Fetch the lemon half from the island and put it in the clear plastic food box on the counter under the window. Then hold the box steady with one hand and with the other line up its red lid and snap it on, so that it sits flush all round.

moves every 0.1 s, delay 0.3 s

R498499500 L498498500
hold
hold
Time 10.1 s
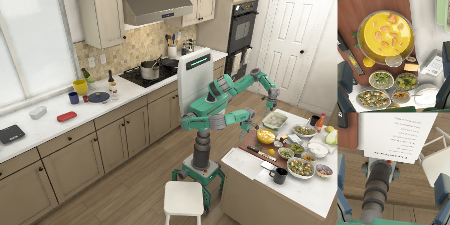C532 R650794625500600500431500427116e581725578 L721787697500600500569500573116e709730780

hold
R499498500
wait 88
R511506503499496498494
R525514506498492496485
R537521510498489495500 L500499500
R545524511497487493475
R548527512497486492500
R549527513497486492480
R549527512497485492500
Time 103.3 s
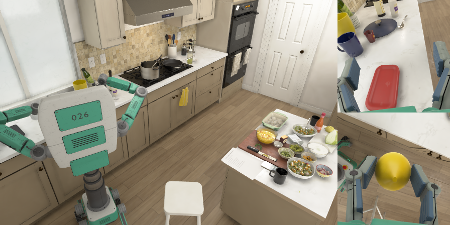C532 R349760718472594518554500584051e435738702 L271755690553524581584500445101e203728566

B524549548
B521543542
B517536534
B513527527
B509518519
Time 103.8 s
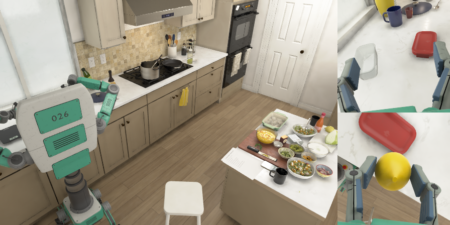C532 R280759709469595511534500594051e376739714 L211755664533524591594500466101e176727533

B505509509
hold
hold
hold
hold
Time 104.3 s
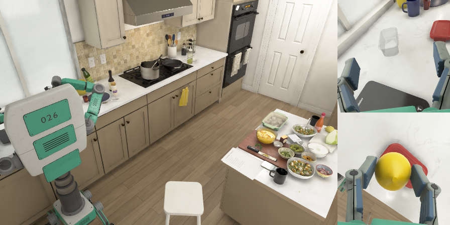C532 R255759701469595509526500597051e351739714 L189755650525524594597500474101e167726518

hold
hold
hold
hold
hold
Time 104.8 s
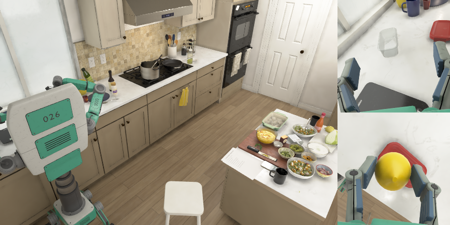C532 R256760703468594508526500597051e350739715 L191755651525525594597500474101e167727517

hold
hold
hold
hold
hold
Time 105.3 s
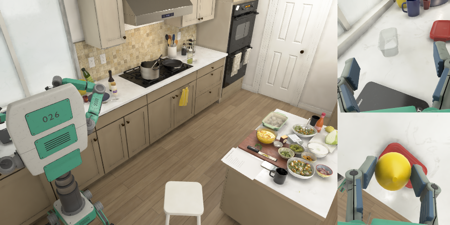C532 R255759702468594508526500597051e350739714 L190755651525524594597500474101e166727517

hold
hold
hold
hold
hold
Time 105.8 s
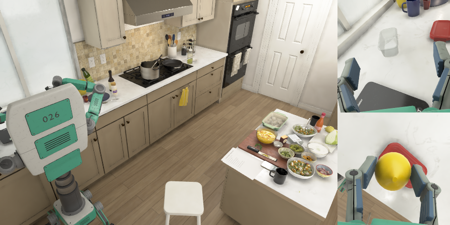C532 R256759702468594508526500597051e350739714 L190755651525524594597500474101e166727517

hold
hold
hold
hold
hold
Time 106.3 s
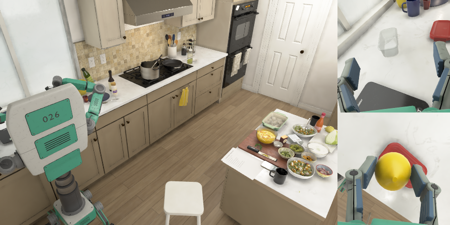C532 R256759702468594508526500597051e350739714 L190755651525524594597500474101e166727517

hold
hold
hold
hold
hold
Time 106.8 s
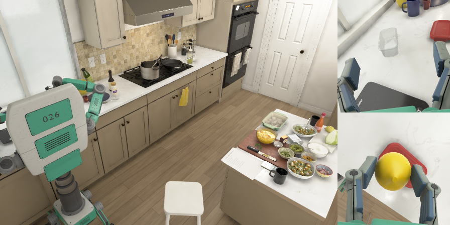C532 R256759702468594508526500597051e350739714 L190755651525524594597500474101e166727517

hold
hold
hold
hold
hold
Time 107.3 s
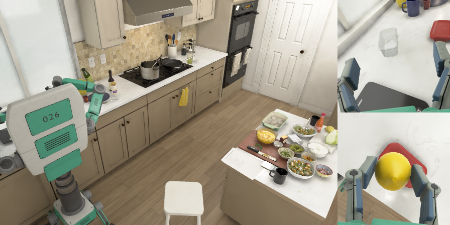C532 R256759702468594508526500597051e350739714 L190755651525524594597500474101e166727517

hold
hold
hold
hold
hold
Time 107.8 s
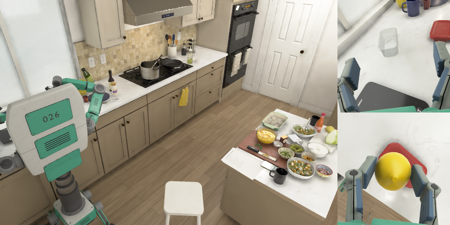C532 R256759702468594508526500597051e350739714 L190755651525524594597500474101e166727517

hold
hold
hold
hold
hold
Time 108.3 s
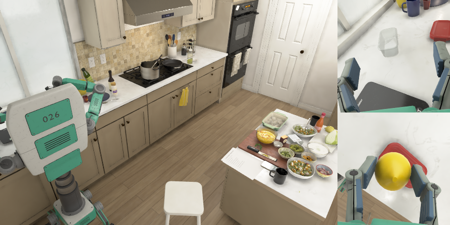C532 R256759702468594508526500597051e350739714 L190755651525524594597500474101e166727517

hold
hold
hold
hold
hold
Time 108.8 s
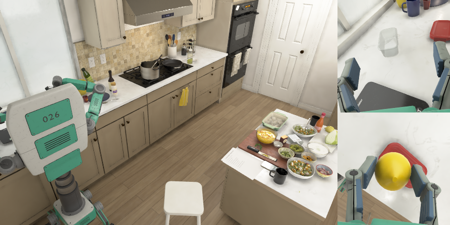C532 R256759702468594508526500597051e350739714 L190755651525524594597500474101e166727517

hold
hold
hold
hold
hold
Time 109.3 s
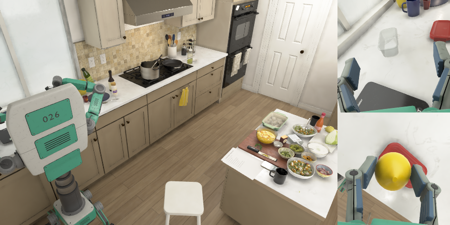C532 R256759702468594508526500597051e350739714 L190755651525524594597500474101e166727517

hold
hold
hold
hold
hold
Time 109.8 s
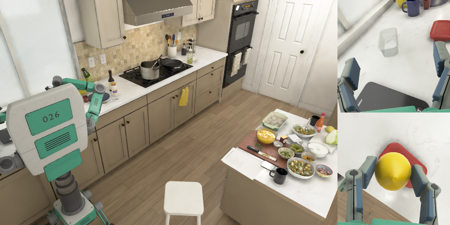C532 R256759702468594508526500597051e350739714 L190755651525524594597500474101e166727517

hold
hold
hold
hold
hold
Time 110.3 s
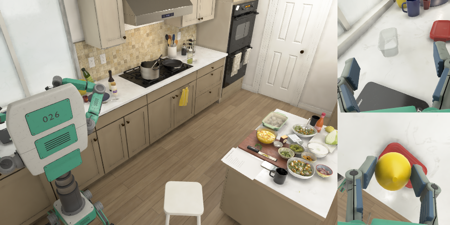C532 R256759702468594508526500597051e350739714 L190755651525524594597500474101e166727517

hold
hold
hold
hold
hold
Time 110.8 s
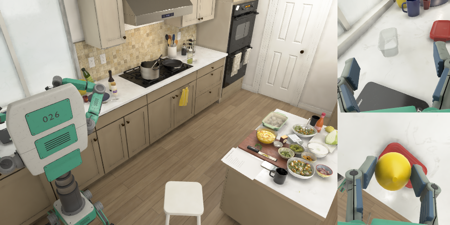C532 R256759702468594508526500597051e350739714 L190755651525524594597500474101e166727517

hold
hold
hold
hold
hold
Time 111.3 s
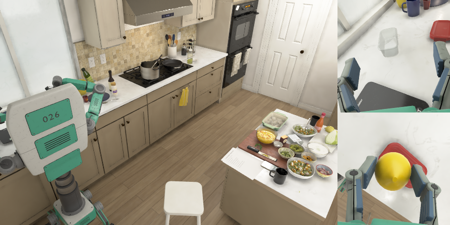C532 R256759702468594508526500597051e350739714 L190755651525524594597500474101e166727517

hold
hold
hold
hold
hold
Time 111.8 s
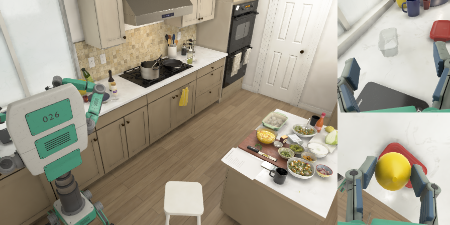C532 R256759702468594508526500597051e350739714 L190755651525524594597500474101e166727517

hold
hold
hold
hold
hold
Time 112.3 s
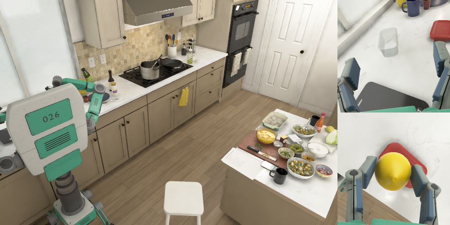C532 R256759702468594508526500597051e350739714 L190755651525524594597500474101e166727517

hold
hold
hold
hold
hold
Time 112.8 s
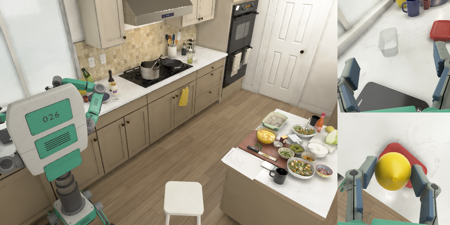C532 R256759702468594508526500597051e350739714 L190755651525524594597500474101e166727517

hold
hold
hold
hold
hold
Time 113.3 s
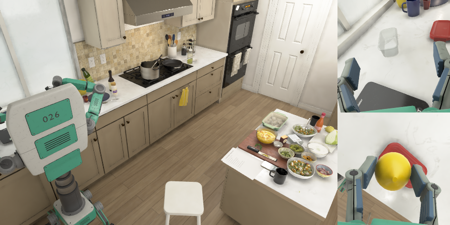C532 R256759702468594508526500597051e350739714 L190755651525524594597500474101e166727517

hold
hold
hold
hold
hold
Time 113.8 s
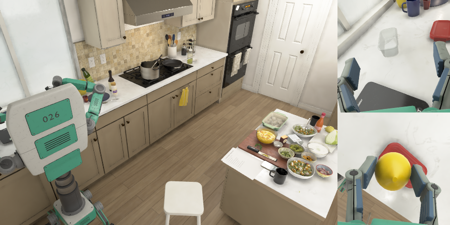C532 R256759702468594508526500597051e350739714 L190755651525524594597500474101e166727517

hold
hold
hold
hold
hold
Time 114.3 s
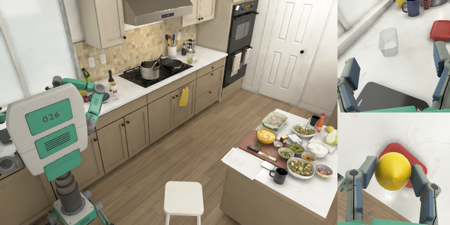C532 R256759702468594508526500597051e350739714 L190755651525524594597500474101e166727517

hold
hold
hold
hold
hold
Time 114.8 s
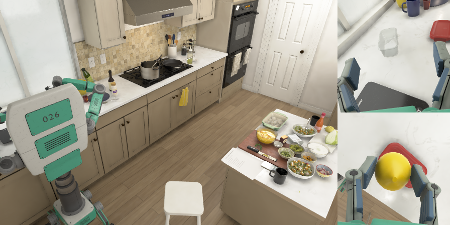C532 R256759702468594508526500597051e350739714 L190755651525524594597500474101e166727517

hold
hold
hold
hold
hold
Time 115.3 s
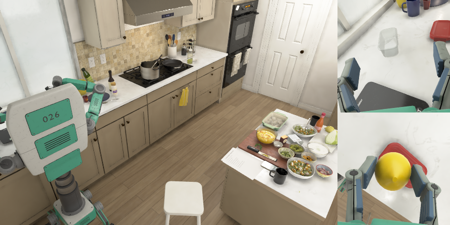C532 R256759702468594508526500597051e350739714 L190755651525524594597500474101e166727517

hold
R488503503 L500506508499500500500
R474508507 L500515518498500501500
R462513512 L499524528496501501500
R455516514500501500500 L499528533496501501500
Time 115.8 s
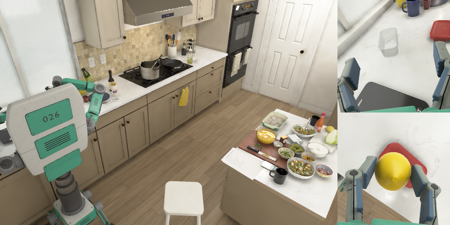C532 R256759702468594508526500597051e350739714 L190755651525524594597500474101e166727517

R452516514 L500530534496500501500
R452516514 L500530534496500502500
R452516515501501501500 L500530535495500502500
R452517515 L500530535495500502500
R452516515 L499530534495500501500
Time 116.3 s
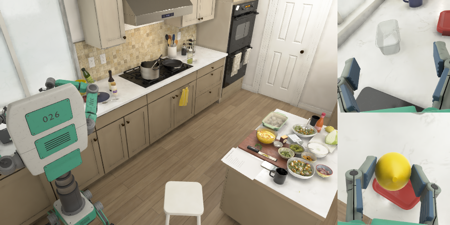C532 R235767709469595508526501596051e333739714 L190768666526531592596500473101e165730534

R453515514501501501500 L499529533496500501500
R459513512 L500525528497501501500
R469509508 L500518521497500501500
R484503504 L500508511
R496499500 L502501502500500501500
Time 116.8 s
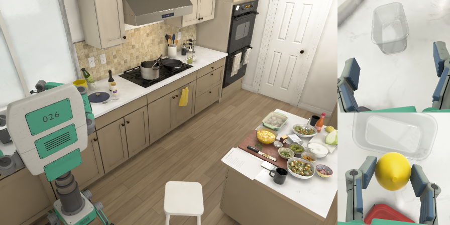C532 R209777718469595508527500596051e309742709 L189785685526540588596500472101e168736557

hold
hold
L500498499
hold
L500498499
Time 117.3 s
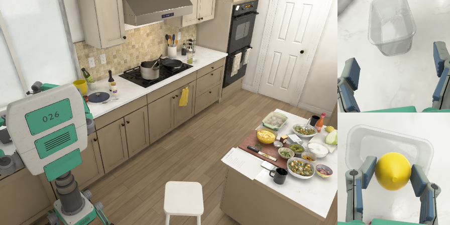C532 R201780720469595509528500596051e301744706 L189791691526542587596500471101e170739564

L499498499
hold
hold
hold
hold
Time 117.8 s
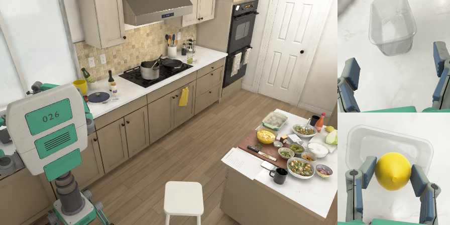C532 R201780720468594509528500596051e301744706 L189791692526542587596500471101e170739564

hold
hold
hold
hold
hold
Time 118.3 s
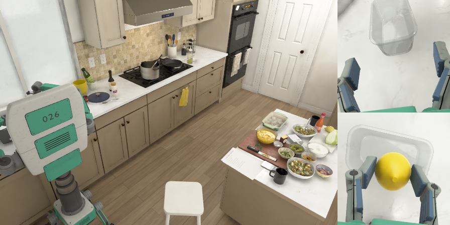C532 R201780720468594509528500596051e301744706 L189791692526542587596500471101e170740564

hold
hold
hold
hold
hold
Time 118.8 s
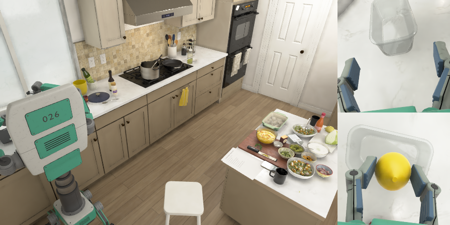C532 R201780720468594509528500596051e301744706 L189791692526542587596500471101e170740564

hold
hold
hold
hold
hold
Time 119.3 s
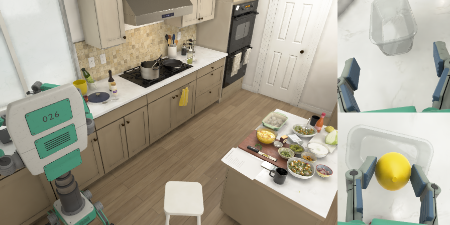C532 R201780720468594509528500596051e301744706 L189791692526542587596500471101e170740564

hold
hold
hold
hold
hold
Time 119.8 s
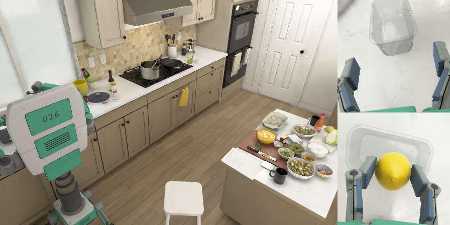C532 R201780720468594509528500596051e301744706 L189791692526542587596500471101e170740564

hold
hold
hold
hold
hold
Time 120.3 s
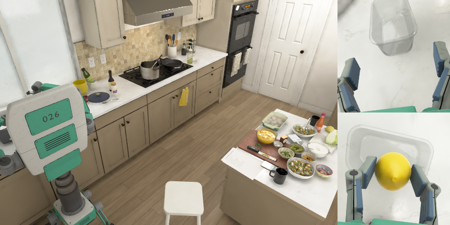C532 R201780720468594509528500596051e301744706 L189791692526542587596500471101e170740564

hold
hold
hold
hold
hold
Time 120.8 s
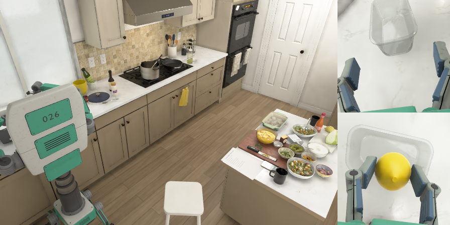C532 R201780720468594509528500596051e301744706 L189791692526542587596500471101e170740564

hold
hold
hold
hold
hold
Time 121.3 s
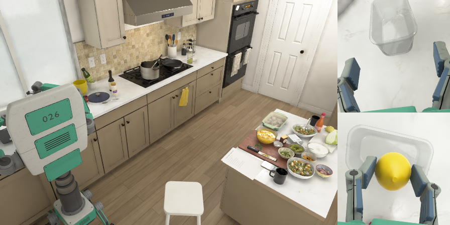C532 R201780720468594509528500596051e301744706 L189791692526542587596500471101e170740564

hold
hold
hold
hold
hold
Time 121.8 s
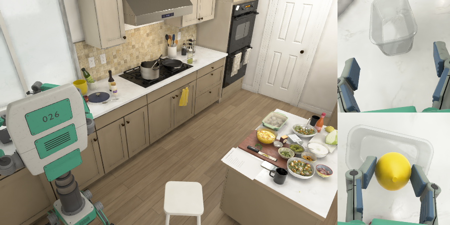C532 R201780720468594509528500596051e301744706 L189791692526542587596500471101e170740564

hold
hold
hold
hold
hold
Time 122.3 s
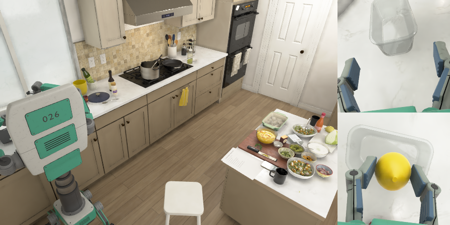C532 R201780720468594509528500596051e301744706 L189791692526542587596500471101e170740564

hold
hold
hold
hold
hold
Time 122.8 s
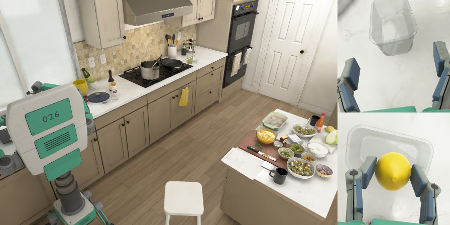C532 R201780720468594509528500596051e301744706 L189791692526542587596500471101e170740564

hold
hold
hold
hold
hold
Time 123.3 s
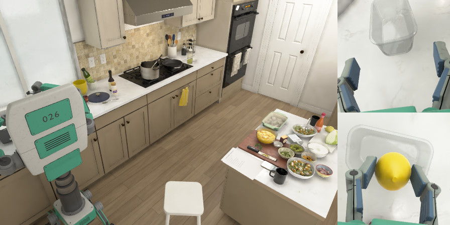C532 R201780720468594509528500596051e301744706 L189791692526542587596500471101e170740564

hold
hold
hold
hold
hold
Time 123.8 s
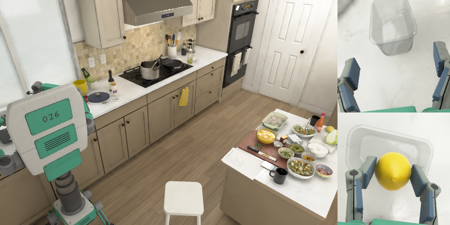C532 R201780720468594509528500596051e301744706 L189791692526542587596500471101e170740564

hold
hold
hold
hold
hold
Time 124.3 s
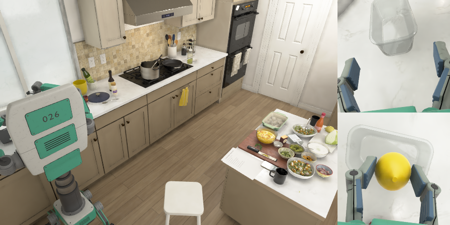C532 R201780720468594509528500596051e301744706 L189791692526542587596500471101e170740564

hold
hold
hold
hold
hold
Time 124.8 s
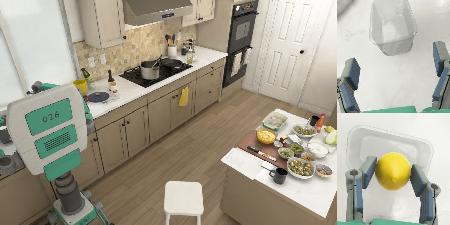C532 R201780720468594509528500596051e301744706 L189791692526542587596500471101e170740564

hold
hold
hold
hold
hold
